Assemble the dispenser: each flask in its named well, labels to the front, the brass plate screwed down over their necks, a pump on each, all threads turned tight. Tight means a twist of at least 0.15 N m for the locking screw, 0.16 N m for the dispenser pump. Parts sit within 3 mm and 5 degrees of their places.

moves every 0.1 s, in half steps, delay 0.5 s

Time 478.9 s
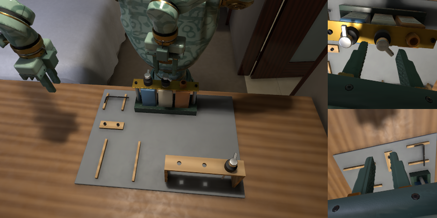C554 R418619357500600500506500600025e379563417 L500624376500600500599500488046e564535378

L500516503499498502460
L500506500500500500460
L500502500500500500469
hold
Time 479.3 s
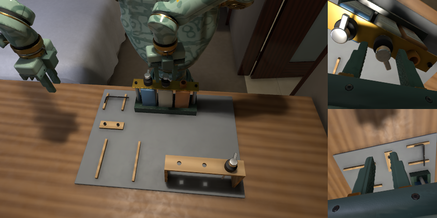C554 R418619357500600500506500600025e379563417 L500633376500600500598500519046e561538375

hold
hold
L500502500500510500500
L500500500500548500500
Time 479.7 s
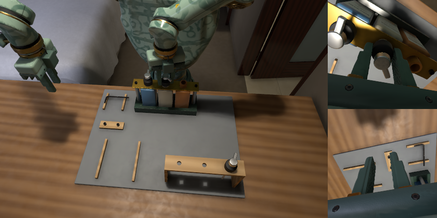C554 R418619357500600500506500600025e379563417 L500636376500600500598500521031e559539374

L500500500500586500500
L500500500500604500500
L502498501500606500500
L502498501498606499500
L500500500498606499500
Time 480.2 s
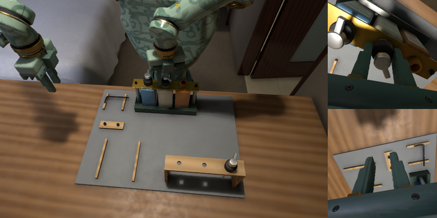C554 R418619357500600500506500600025e379563417 L500636376500600500598500520031e560539374

L501500498498606499500
L501500498500606500500
L501500498498606499500
L503502500497604500500
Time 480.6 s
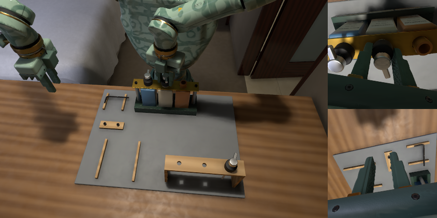C554 R418619357500600500506500600025e379563417 L500636376500600500592501461031e565548368

L503502500497606500500
L501500498497606500500
L501500498497606500500
L501500498499606502500
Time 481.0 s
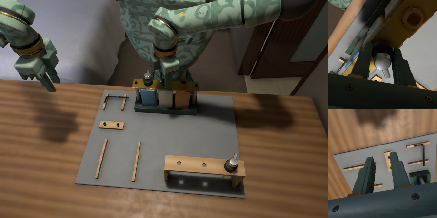C554 R418619357500600500506500600025e379563417 L500636377500600501529501404031e568558363

L501500498499606502500
L502502497497604500500
L502500497497604500500
L502500497497600500500
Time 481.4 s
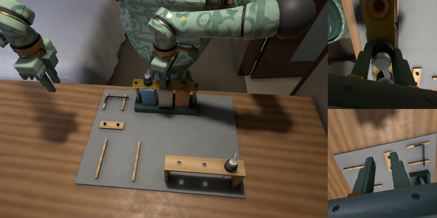C554 R418619357500600500506500600025e379563417 L500636377500600501454501411031e569567361

L500500497499582502500
L500500497499562502500
L500500497499548502500
L500500497499540502500
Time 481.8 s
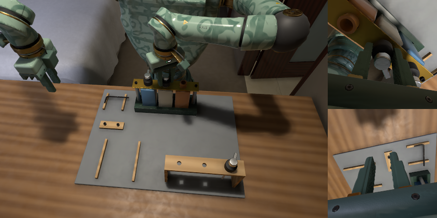C554 R418619357500600500506500600025e379563417 L500636377500600501405501469031e570575359

L500500497499532502500
L500500497499526502500
L500500497499520502500
L500500497500514500500
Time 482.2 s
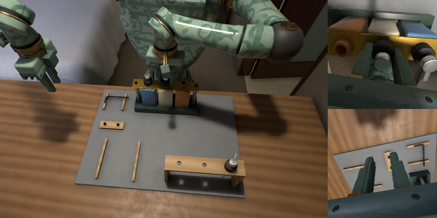C554 R418619357500600500506500600025e379563417 L501636377500600500404500528031e570582358

L500500497500508500500
hold
hold
L500500500500500500515
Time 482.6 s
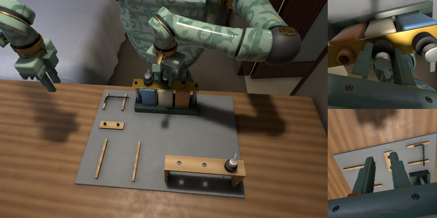C554 R418619357500600500506500600025e379563417 L501636377500600500414500551031e570584358

hold
hold
hold
L500494503
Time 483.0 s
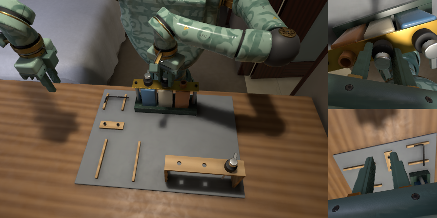C554 R418619357500600500506500600025e379563417 L501636377501600500418500557031e570585358

L500480500499500502500
L501458498
L502426497
L508408486500498500500
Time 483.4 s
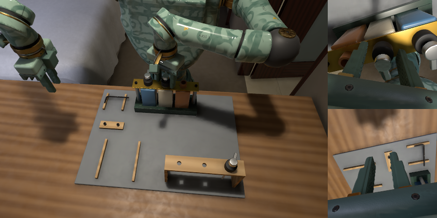C554 R418619357500600500506500600025e379563417 L500637376501600500418500557046e570585358

L527420458500494500500
L545444429500488500500
L558474408501486498500
L562496399501484498500
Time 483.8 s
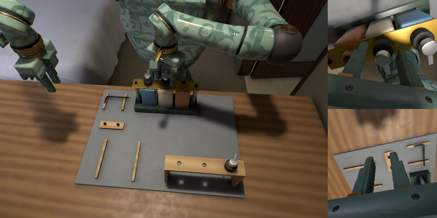C554 R418619357500600500506500600025e379563417 L501632376500600500418500557046e571582358

L564508398498484499500
L564510398498484499500
L565512399498484499500
L565512399498484499500
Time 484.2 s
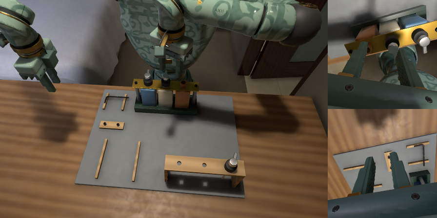C554 R418619357500600500506500600025e379563417 L505616368500600500415500553046e577571361

L564514398498484499500
L565514396498484499500
L564514398498484499500
L561516401498484499500
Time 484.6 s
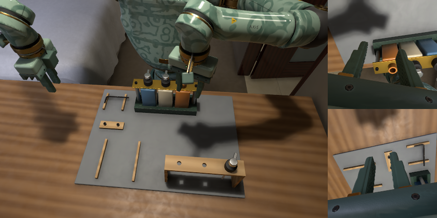C554 R418619357500600500506500600025e379563417 L518616346500600500410500543046e588575363

L557526410498486499500
L546536427498488499500
L527540458
L508538486
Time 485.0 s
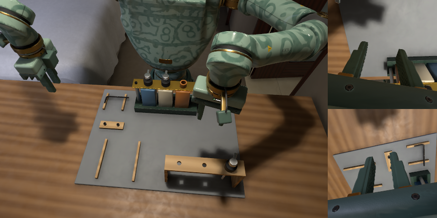C554 R418619357500600500506500600025e379563417 L531619324500600501405499532046e591579363

L498522499
hold
hold
hold
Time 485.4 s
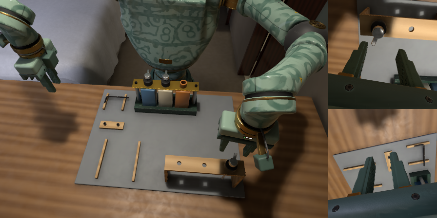C554 R418619357500600500506500600025e379563417 L542623307499600501403499523046e586583361

L500520500
L500538500
L500548500
L500544500
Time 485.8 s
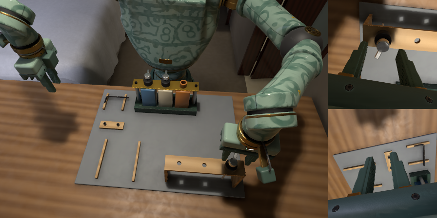C554 R418619357500600500506500600025e379563417 L544629303500600501402500522046e586587361

L499534502498500499500
L499520502
L499508502
hold
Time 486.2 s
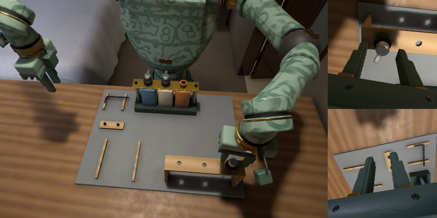C554 R418619357500600500506500600025e379563417 L544633303500600500402500522046e586589361

hold
L502498501500500500460
L502498501500500500460
L502498501500498500466
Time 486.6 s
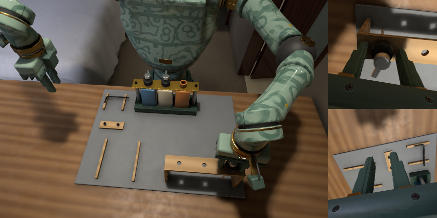C554 R418619357500600500506500600025e379563417 L544640303500600500402501522046e586593361

hold
hold
hold
L499480502500490500500
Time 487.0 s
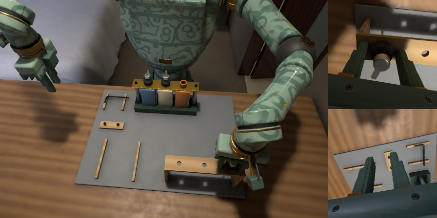C554 R418619357500600500506500600025e379563417 L544641303500600500402500522034e586594361

L499456502500476500500
L500422500500456500500
L500398500500438500500
L499382502500428500500
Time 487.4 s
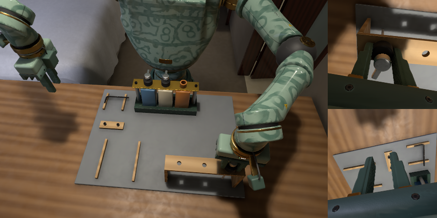C554 R418619357500600500506500600025e379563417 L544641303500600500402500521031e586594361

L498380506500422500500
L490392523500412500500
L483416545500404500500
L474452570500398500500
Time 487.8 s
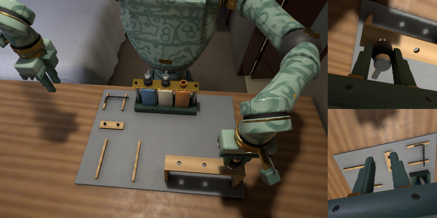C554 R418619357500600500506500600025e379563417 L544632303500600500400500503031e586588361

L465482589500396500500
L460500601502398501500
L458506604502398501500e526446535
L458508604502396501500
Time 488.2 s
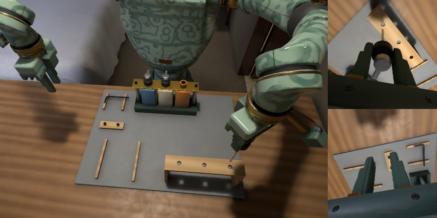C554 R418619357500600500506500600025e379563417 L542606306500600500419500441031e583571362

L458508604502396501500
L458506607503398502500
L458506607502398501500
L457506605502396501500
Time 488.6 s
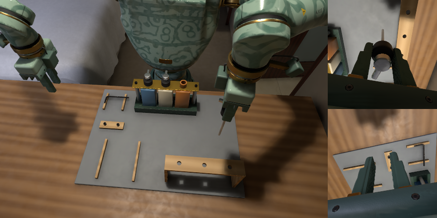C554 R418619357500600500506500600025e379563417 L535602325500600499481499402031e591559368

L458508604502398501500e482458524
L459508600500402503500e485474513
L462508592500410503500e480478510
L471506571502430501500e481482508
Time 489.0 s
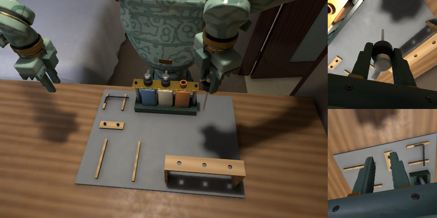C554 R418619357500600500506500600025e379563417 L527604346500600500554500416031e593547376

L482504547502454501500e487494500
L490502523502478501500e495500496
L497500508
hold
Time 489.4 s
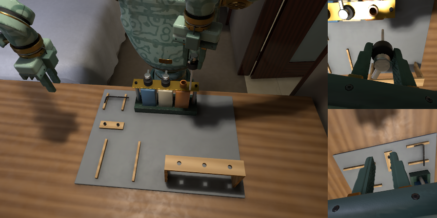C554 R418619357500600500506500600025e379563417 L519605367500600499596500474031e589537382

hold
L499510502
L499522502
L500538500
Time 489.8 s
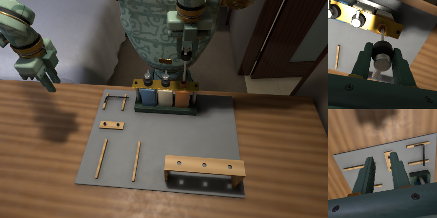C554 R418619357500600500506500600025e379563417 L516606375500600500600500503031e586535383

L502550501
L502566501
L502574501
L500572500
L499564502
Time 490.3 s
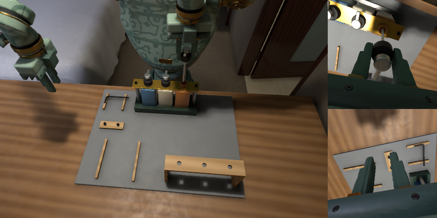C554 R418619357500600500506500600025e379563417 L515609376500600501600500502031e585536381

L500546503
L502528501
L502512501
hold
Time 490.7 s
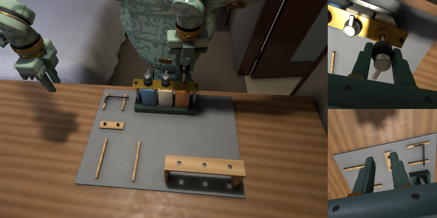C554 R418619357500600500506500600025e379563417 L516622375500600501600500502031e583541376

hold
hold
L500500500
L500504500
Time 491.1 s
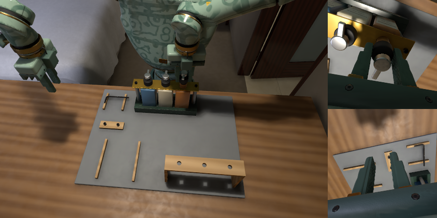C554 R418619357500600500506500600025e379563417 L516632375500600500600500502031e581546372

L500506500
L502508501
L500508503
L500510503
L500508500
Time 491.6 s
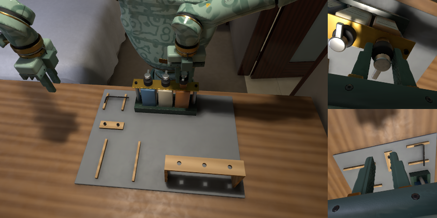C554 R418619357500600500506500600025e379563417 L516633375500600500600500502031e581546372

L500500500
hold
hold
hold
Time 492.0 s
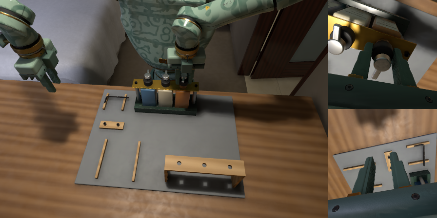C554 R418619357500600500506500600025e379563417 L516635375500600500600500502031e580547371

hold
hold
L500500500500502500500
L500500500500532500500
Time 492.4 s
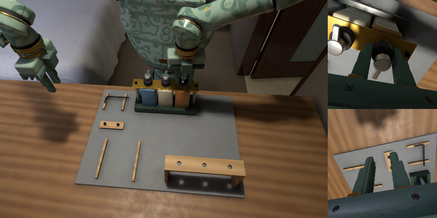C554 R418619357500600500506500600025e379563417 L516635375500600500600500502031e580547371

L500500500500574500500
L500500500500600500500
L502500501499608502500
L500500500499608502500
L500500500500608500500
L500500500498608499500
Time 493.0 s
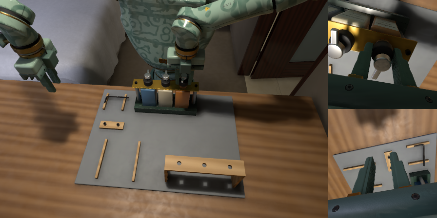C554 R418619357500600500506500600025e379563417 L516635375500600500599500486031e580548370

L500500500498608499500
L500500500500608500500
L500500500499608502500
L500500500497610500500
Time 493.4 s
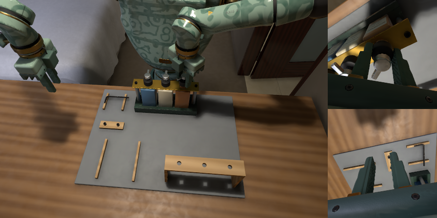C554 R418619357500600500506500600025e379563417 L516635375500600501560501420031e584557367

L500500500497610500500
L500500500498608499500
L500500500500608500500
L500500500499608502500
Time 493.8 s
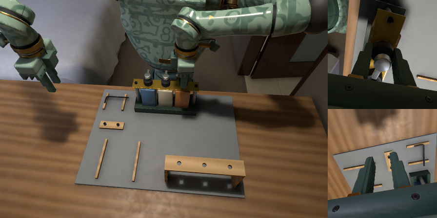C554 R418619357500600500506500600025e379563417 L516635375500600501486501401031e585565364

L500502500499608502500
L500500500499608502500
L500500500500608500500
L500500500500610500500
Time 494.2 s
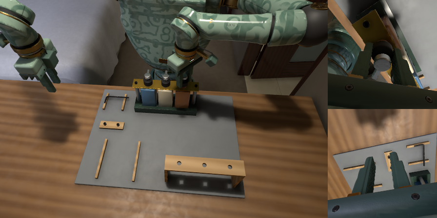C554 R418619357500600500506500600025e379563417 L516635375501600500419501441031e586573363

L500502500499610502500
L500500500499608502500
L500500500499608502500
L499500502500608500500
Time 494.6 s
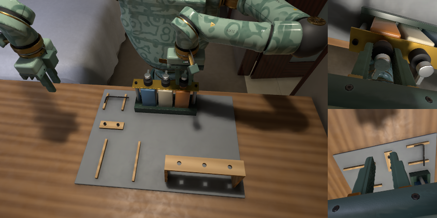C554 R418619357500600500506500600025e379563417 L516636375501600500401501516031e587581362

L499500502500608500500
L500500500499608502500
L502502501499610502500
L502502501498610499500
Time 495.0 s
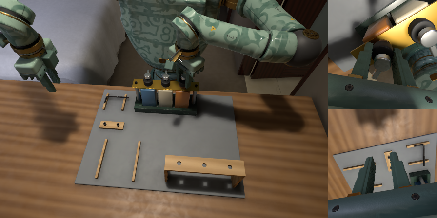C554 R418619357500600500506500600025e379563417 L516636375500600500443500582031e586589361

L499500502498608499500
L500500500500576500500
L500500500500534500500
hold
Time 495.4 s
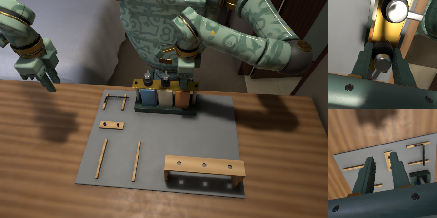C554 R418619357500600500506500600025e379563417 L516636375500600500518500598031e585597362

hold
L500500500500500500516
hold
hold
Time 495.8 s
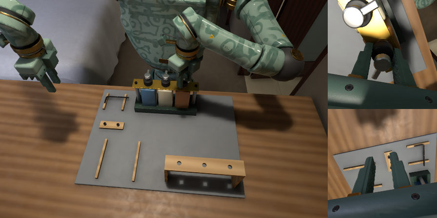C554 R418619357500600500506500600025e379563417 L516636375500600500574500568031e584603362

hold
L500492503500498500500
L500476503500494500500
L500462500498486499500
